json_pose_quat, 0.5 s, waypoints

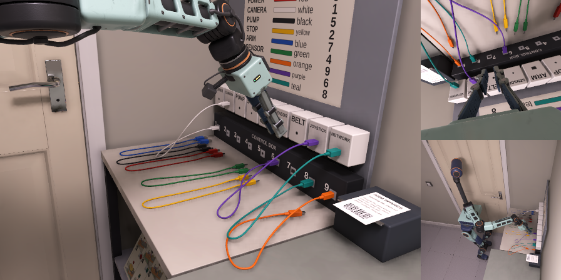R 734 -102 165, 58 1 -81, 0 100 0, 18. Base. Camera 249 -744 405, 42 84 -33, 90 -44 1
{"arm": {"position": [0.734, -0.102, 0.165], "rotation": [0.305, 0.000, 0.952, 0.003], "gripper": 0.018}, "base": [0.000, 0.000, 0.000]}

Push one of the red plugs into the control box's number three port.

{"arm": {"position": [0.687, 0.075, 0.114], "rotation": [0.303, 0.000, 0.953, 0.004]}}
